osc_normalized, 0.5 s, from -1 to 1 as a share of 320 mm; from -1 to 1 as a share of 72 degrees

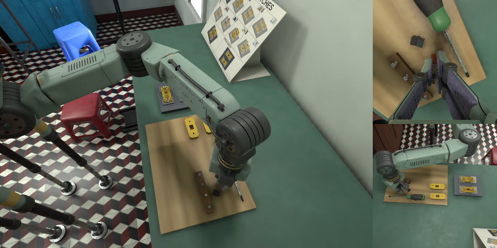R 760 -189 34, 0 0 -100, 91 -41 0, 6. Camera 650 -358 552, 5 58 -81, 99 -11 -2

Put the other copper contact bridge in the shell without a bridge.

[0.000, 0.000, 0.040, 0.000, 0.000, 0.000, 1.00]
